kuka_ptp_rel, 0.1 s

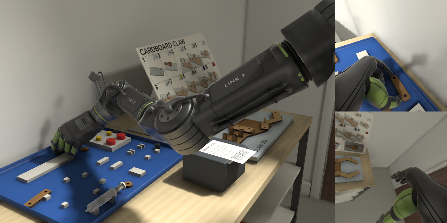R joints 115 46 -76 128 -93 99 -100, 380 -138 362, 0 0 -100, 100 0 0, 96, tips 15 -12 123, 21 106 124, 4 106 125, -13 107 122, -28 104 102. L joints 27 48 -15 64 2 -74 125, 506 665 18, 50 25 -83, 44 -90 0, 33, tips 15 -14 124, 16 -79 125, 7 -44 68, -10 -41 61, -21 -40 55. Torso joints 417. Base. Camera -465 675 450, 90 -28 -33, -29 -96 0

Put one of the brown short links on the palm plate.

L: PTP_REL {A1 -0.99, A2 0.36, A3 0.36, A4 1.15, A5 0.45, A6 0.15, A7 -0.01}
L: GRIP(27.1)
L: SET_index({index_x 0.4, index_y 1.1, index_z 0.0})
